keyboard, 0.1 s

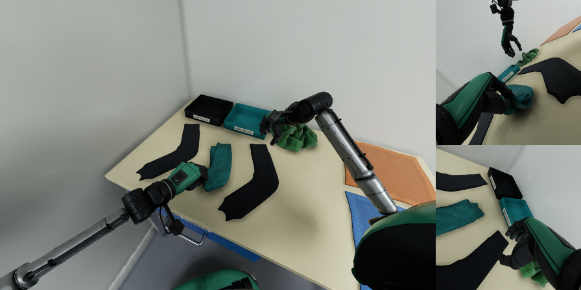R 201 400 446, 0 100 -1, -34 1 94, 45, tips 15 17 124, 21 77 125, 5 77 125, -12 78 121, -27 79 109. L -40 469 299, 36 83 44, -55 56 -61, 0, tips 15 -41 124, 22 -54 127, 8 -54 127, -12 -47 122, -28 -49 109. Base. Head -15 40. Camera 1331, 2 71 71, 100 -2 0

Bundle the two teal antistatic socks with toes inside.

R> x1 L> a3 f4 s3 k1 j1
